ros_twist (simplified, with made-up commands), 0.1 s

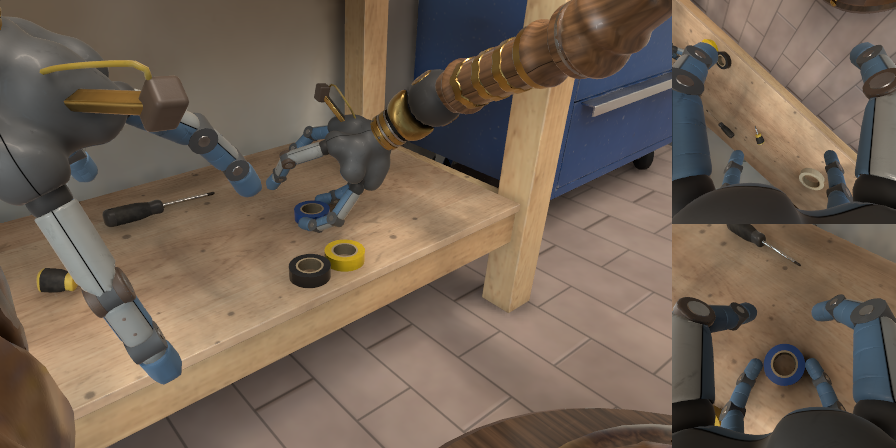R 795 -199 52, 62 46 -64, 6 -83 -55, 99, tips 0 -59 179, 59 0 178, 0 60 178, -60 0 178. L 450 195 260, 19 -35 -92, -96 11 -24, 195, tips 0 110 179, 110 0 179, 0 -110 179, -110 0 179. Camera 62 281 487, 69 -53 -50, -61 -79 0

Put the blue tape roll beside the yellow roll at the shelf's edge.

right_twist: {linear: {x: -0.012, y: -0.014, z: -0.019}, angular: {x: 0.00, y: 0.00, z: 0.00}}
right_gripper: {position: 0.082}
right_thumb: {thumb_x: 0.000, thumb_y: -0.025, thumb_z: -0.008}
right_index: {index_x: -0.016, index_y: 0.000, index_z: -0.009}
right_middle: {middle_x: 0.000, middle_y: 0.000, middle_z: 0.000}
right_ring: {ring_x: 0.000, ring_y: 0.000, ring_z: 0.000}
left_twist: {linear: {x: 0.000, y: 0.000, z: 0.000}, angular: {x: 0.00, y: 0.00, z: 0.00}}
left_gripper: {position: 0.195}
left_thumb: {thumb_x: 0.000, thumb_y: 0.000, thumb_z: 0.000}
left_index: {index_x: 0.000, index_y: 0.000, index_z: 0.000}
left_middle: {middle_x: 0.000, middle_y: 0.000, middle_z: 0.000}
left_ring: {ring_x: 0.000, ring_y: 0.000, ring_z: 0.000}
